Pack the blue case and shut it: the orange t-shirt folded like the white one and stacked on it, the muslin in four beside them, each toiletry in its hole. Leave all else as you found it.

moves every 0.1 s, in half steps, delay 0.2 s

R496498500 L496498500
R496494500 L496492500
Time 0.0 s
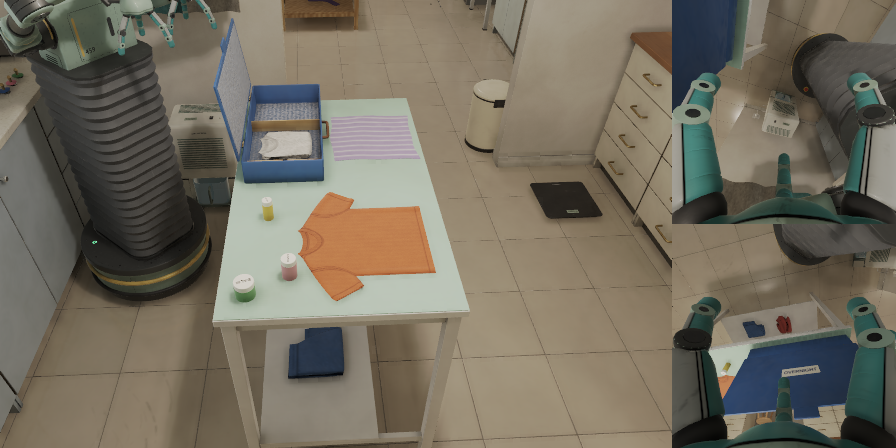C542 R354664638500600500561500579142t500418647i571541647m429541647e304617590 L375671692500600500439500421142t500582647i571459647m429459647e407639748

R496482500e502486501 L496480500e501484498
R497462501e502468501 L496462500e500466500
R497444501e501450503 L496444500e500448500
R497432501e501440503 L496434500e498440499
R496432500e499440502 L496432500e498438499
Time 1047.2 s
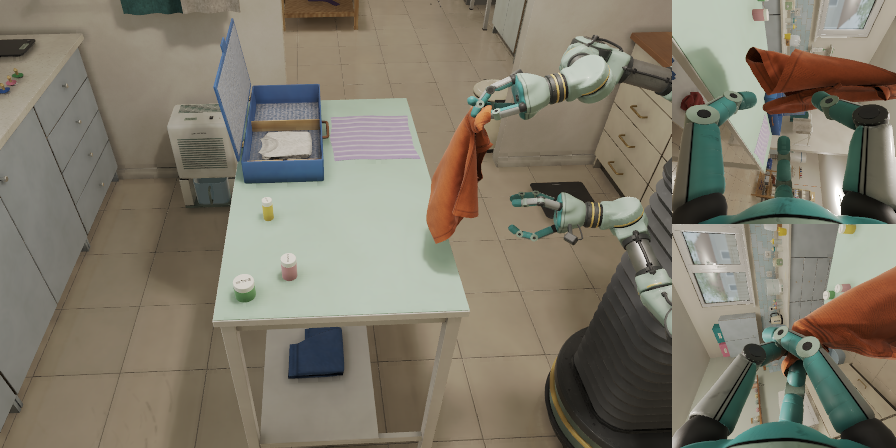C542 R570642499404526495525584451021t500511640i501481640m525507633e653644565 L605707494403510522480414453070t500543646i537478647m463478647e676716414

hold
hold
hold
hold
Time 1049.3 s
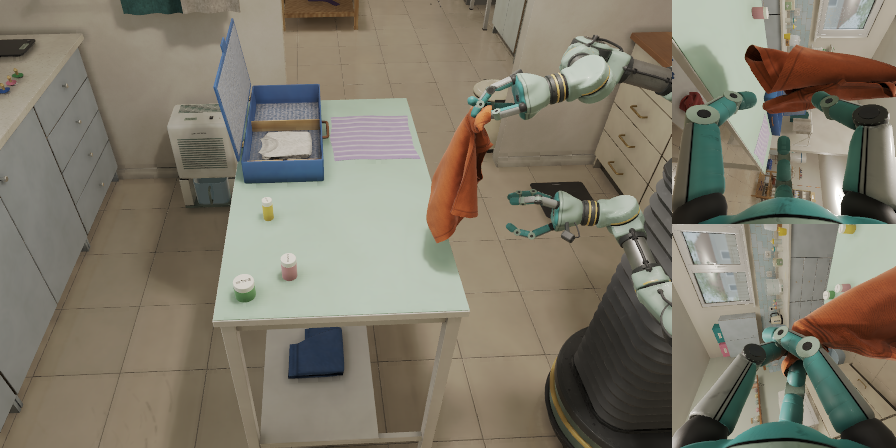C542 R570642498404526495525584451021t500511640i501481640m525507633e653644565 L604708497403510522481414453070t500543646i537478647m463478647e675717418

L482516562500494500500
L482514559500494500500
L483512553
L487510544500496500500
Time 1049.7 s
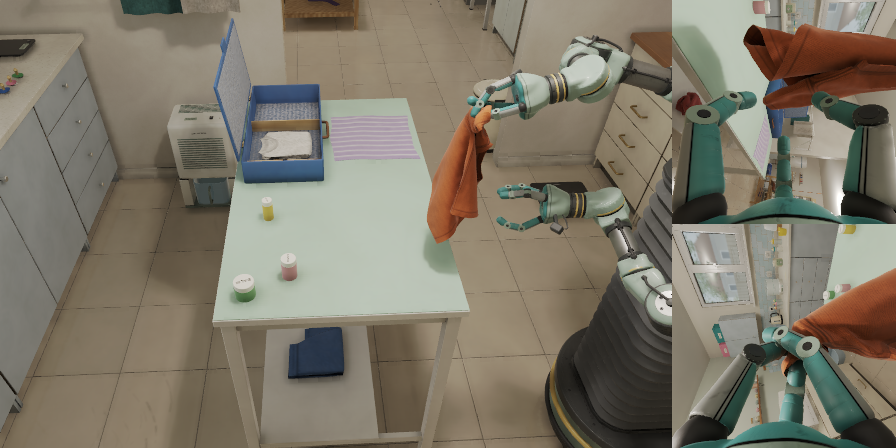C542 R570642499404526495525584451021t500511640i501481640m525507633e653644565 L601711507402510518482414452070t500543646i537478647m463478647e673718429

L492506528
L499502513
hold
hold
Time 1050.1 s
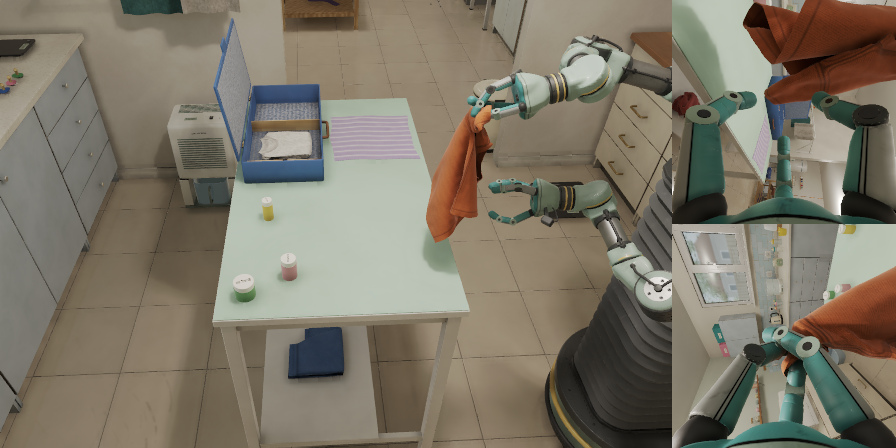C542 R570642499404526495525584451021t500511640i501481640m525507633e653644565 L598713514402510516484414452070t500543646i537478647m463478647e672719438

hold
hold
hold
L502496497
hold
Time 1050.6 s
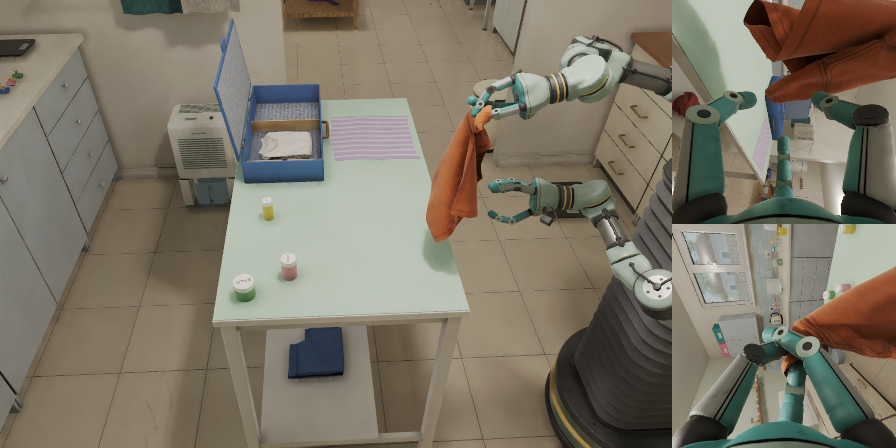C542 R570642499404526495525584451021t500511640i501481640m525507633e653644565 L598714515402510515483414452070t500543646i537478647m463478647e672719439

hold
hold
hold
L503494499497500501500
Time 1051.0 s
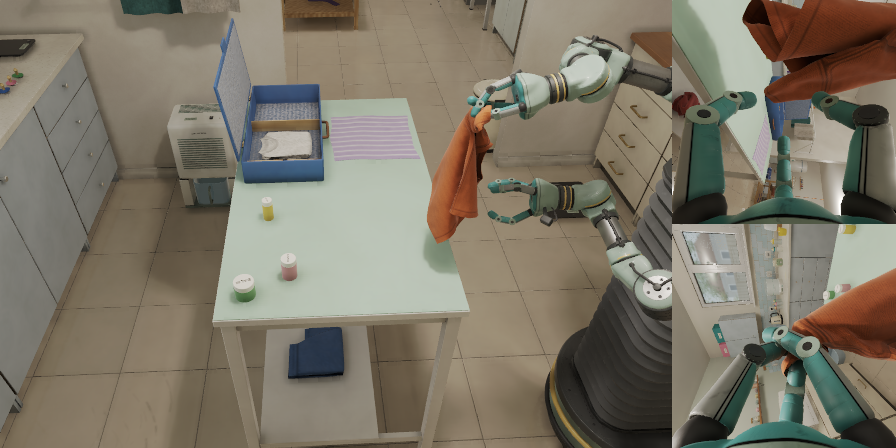C542 R570642499404526495525584451021t500511640i501481640m525507633e653644565 L598714515402510515483414452070t500543646i537478647m463478647e672719439

L503490499492500502500
L501488498487500501500
L501486498485500502500
L499486497485500502500
L499484497483500504500
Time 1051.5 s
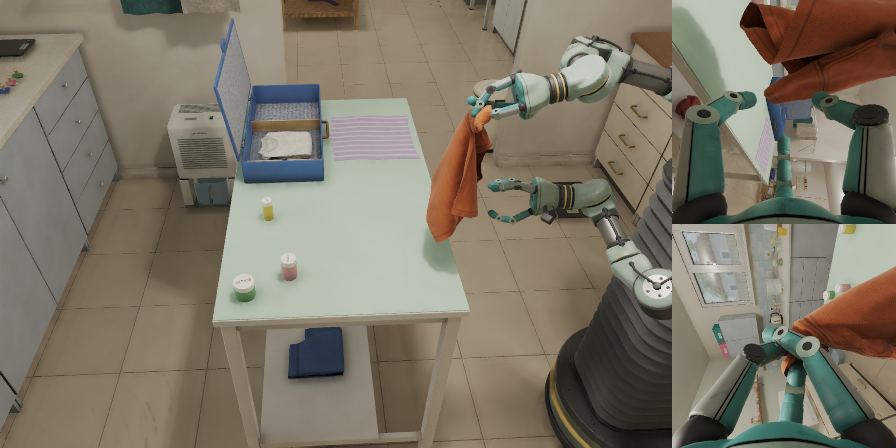C542 R570642499404526495525584451021t500511640i501481640m525507633e653644565 L598713515402510515484412456070t500543646i537478647m463478647e672718438

L497486498482500503500
L494486499480500502500
L492488497477500502500
L489488498477500502500
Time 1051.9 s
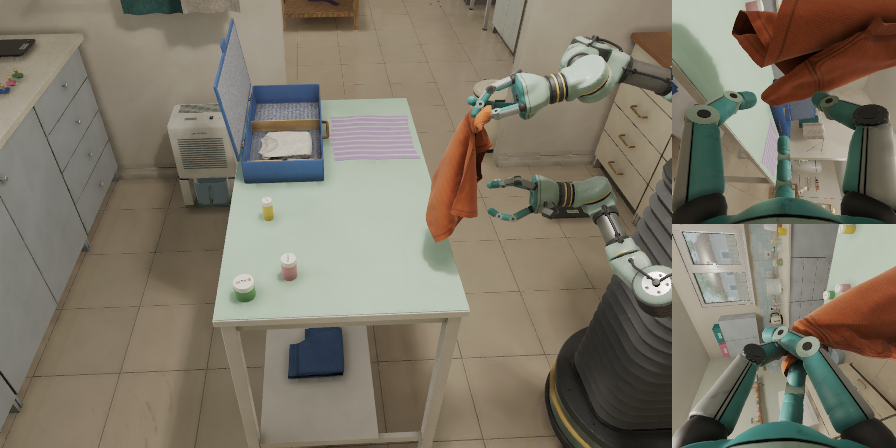C542 R570642499404526495525584451021t500511640i501481640m525507633e653644565 L597711514402510514485408465070t500543646i537478647m463478647e670716438

L488490497477500502500
L485490498477500502500
L482490498476500504500
L480492497475500503500
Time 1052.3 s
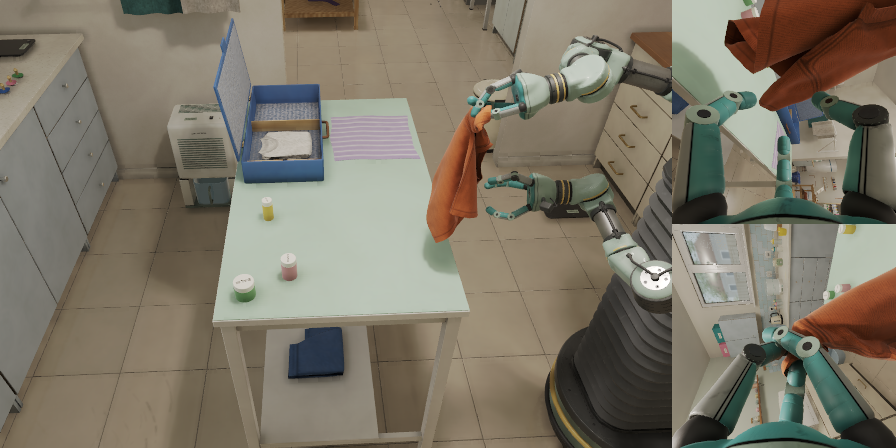C542 R570642499404526495525584451021t500511640i501481640m525507633e653644565 L595709514401511513487404477070t500543646i537478647m463478647e668713439

L480494497476500504500e480464502
L479494496477500502500e480464502
L478494498477500502500e483466504
L475496499477500502500
